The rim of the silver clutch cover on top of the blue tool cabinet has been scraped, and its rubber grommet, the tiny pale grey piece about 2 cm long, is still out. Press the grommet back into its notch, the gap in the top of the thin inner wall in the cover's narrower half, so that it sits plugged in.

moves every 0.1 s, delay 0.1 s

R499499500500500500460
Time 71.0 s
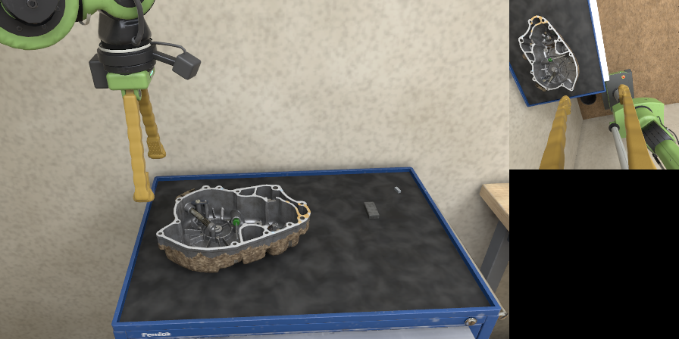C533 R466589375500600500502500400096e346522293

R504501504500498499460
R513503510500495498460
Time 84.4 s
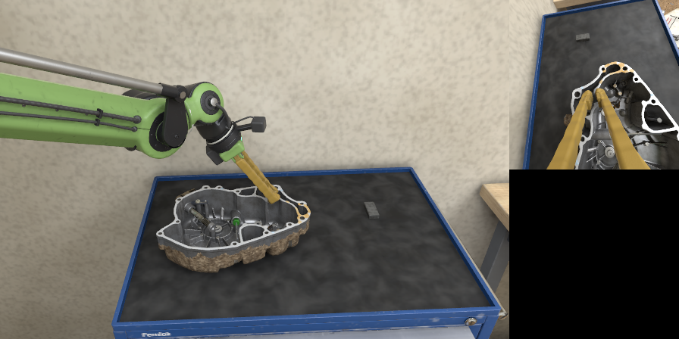C533 R512639429553585507512500401006e386527332

R498505500
R498507500
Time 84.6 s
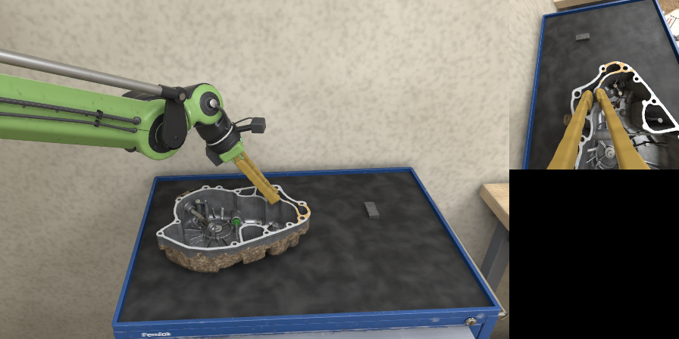C533 R512639429553584507512500401006e386527332

R498508500
R498509500
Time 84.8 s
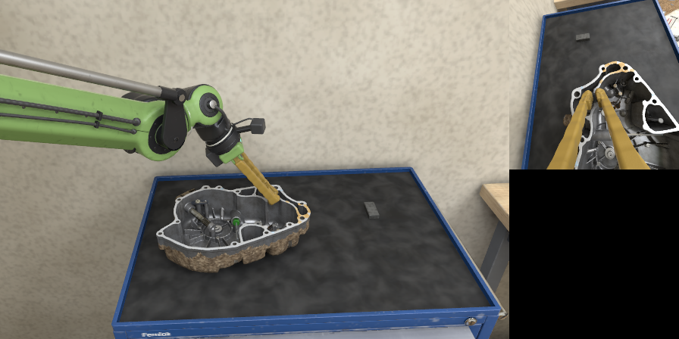C533 R512640429554584507512500401006e386527332

hold
hold
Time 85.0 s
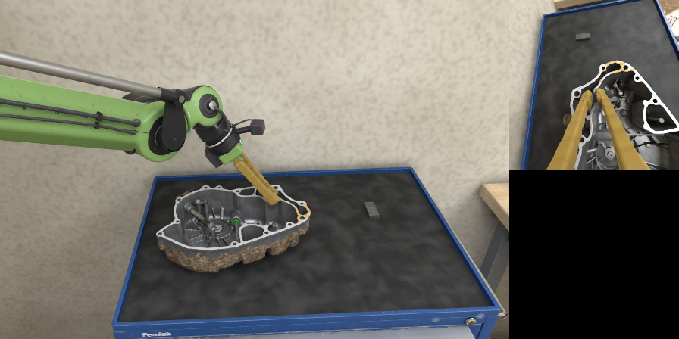C533 R512640430554584507512500401006e386527332

hold
R499504500
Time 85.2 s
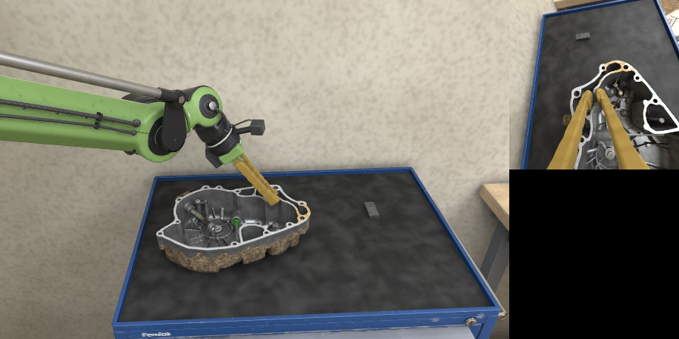C533 R512640430554584507512500401006e386527332

R499502500499500501510
R499501500500500501509
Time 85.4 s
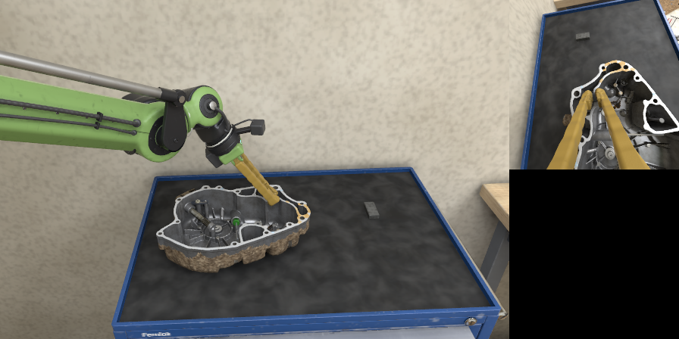C533 R512640430553584507512500401006e386527332

hold
hold
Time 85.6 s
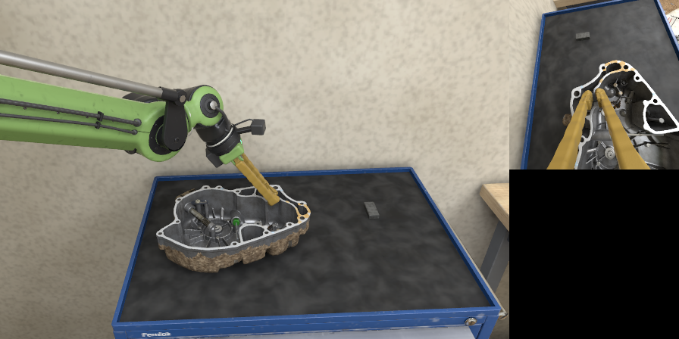C533 R512640430553584507512500401006e386527332

hold
hold
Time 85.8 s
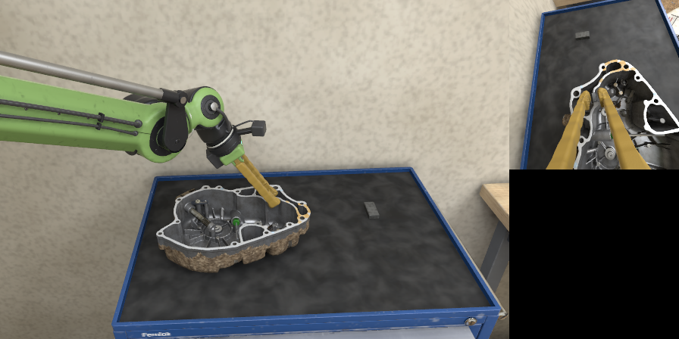C533 R512641429553585507512500401015e386527332

R499498500
R498493500
R497486500499500500540
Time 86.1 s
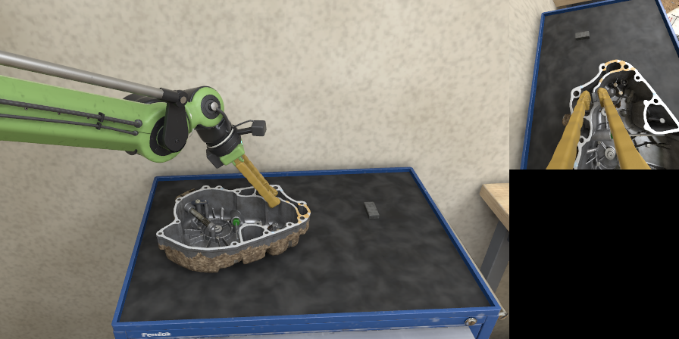C533 R512641429553585507512500401015e386527332

R495477499500500500540
R492471499500500500540
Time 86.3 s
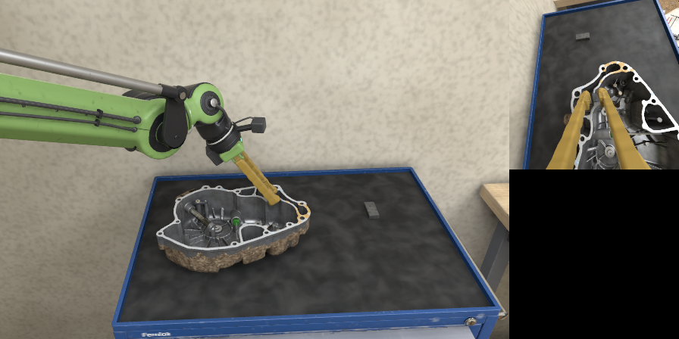C533 R512638429553585506512500401015e385527331

R487465498500500500540
R482462499500500500540
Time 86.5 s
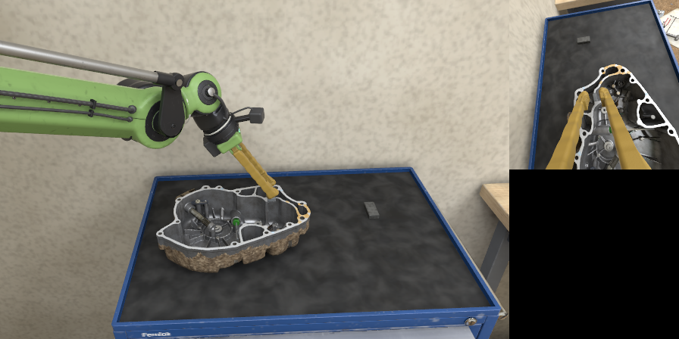C533 R511634429552585507512500401021e383526329

R479462498500500499540
R478465498500500499540
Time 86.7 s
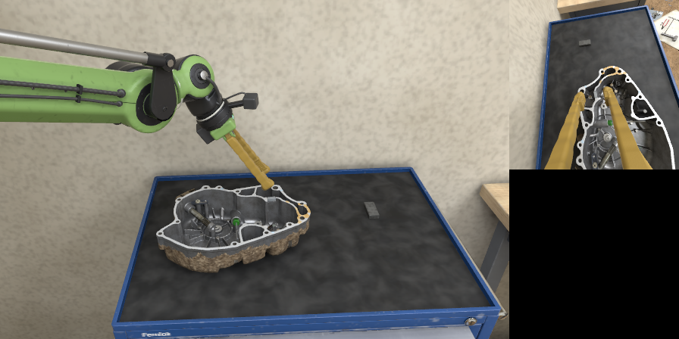C533 R508627429552585506512500401038e379525325

R480473499500500500540
R484479498500500500536
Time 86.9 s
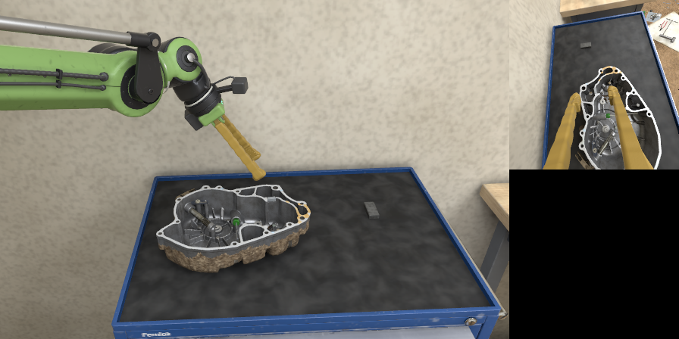C533 R503618428553585506512500401060e375523322

R490488499
hold
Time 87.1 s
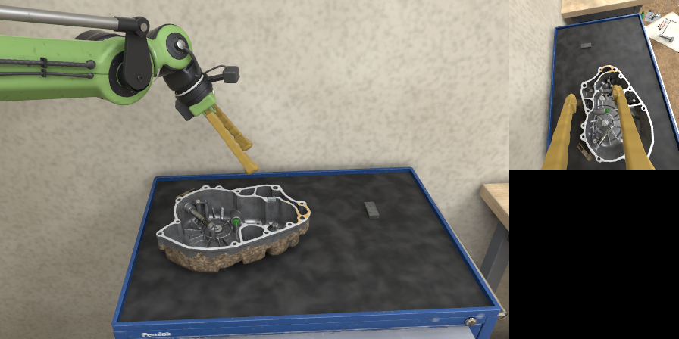C533 R500613428552585506512500401078e373523319

hold
hold
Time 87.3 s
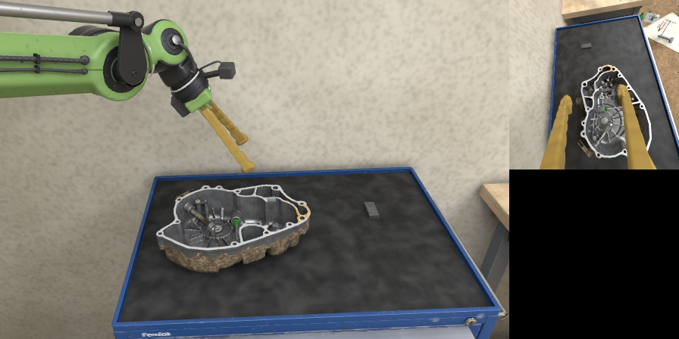C533 R499612428553585507512500401091e372523318

R498499500
hold
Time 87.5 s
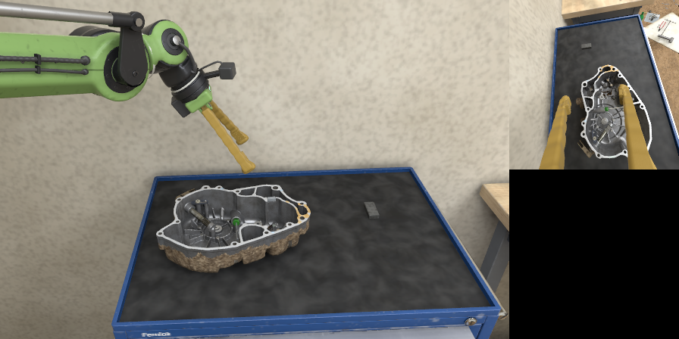C533 R499612428553585507512500401096e372523319

hold
hold
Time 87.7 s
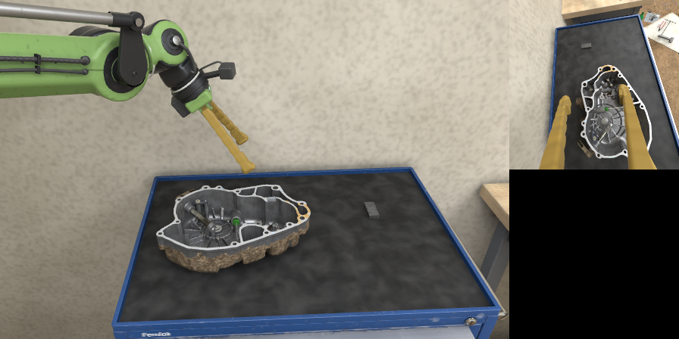C533 R499612428553585507512500401096e372523318

hold
hold
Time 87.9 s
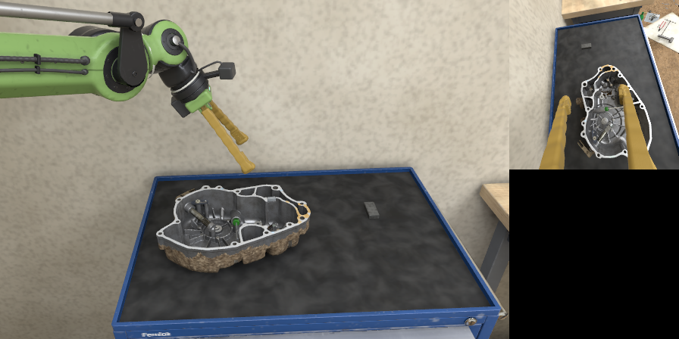C533 R499612428553585507512500401096e372523318

hold
hold
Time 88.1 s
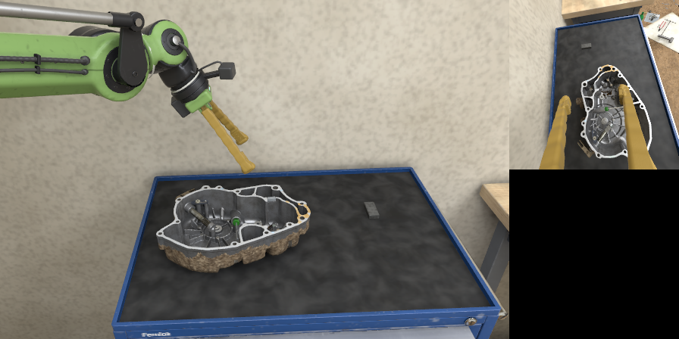C533 R499612428553585507512500401096e372523318

done
